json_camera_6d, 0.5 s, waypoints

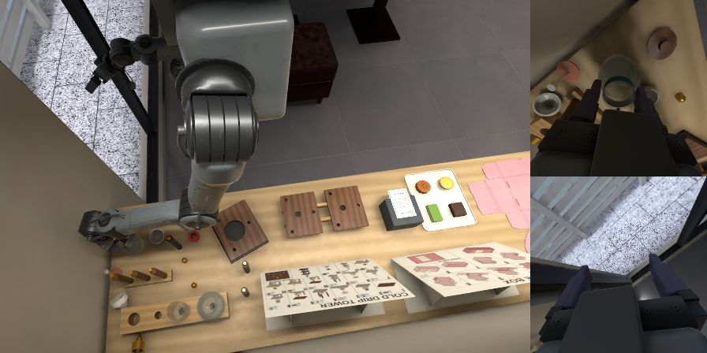R -612 -351 1110, -72 25 64, 30 -72 62, 94. L -504 231 1073, -1 43 90, 59 -73 35, 55. Base. Camera 1164, 0 -43 -90
{"right": {"position": [-0.612, -0.351, 1.110], "rotation": [-0.623, -0.641, -0.448, 0.299, -0.724, 0.621], "gripper": 0.094}, "left": {"position": [-0.504, 0.231, 1.073], "rotation": [-0.807, -0.536, 0.248, 0.590, -0.729, 0.347], "gripper": 0.055}, "base": [0.000, 0.000, 0.000]}

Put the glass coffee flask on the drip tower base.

{"right": {"position": [-0.612, -0.351, 1.110], "rotation": [-0.623, -0.642, -0.448, 0.299, -0.724, 0.622], "gripper": 0.094}, "left": {"position": [-0.501, 0.220, 1.055], "rotation": [-0.807, -0.537, 0.248, 0.591, -0.728, 0.347], "gripper": 0.036}, "base": [0.000, 0.000, 0.000]}
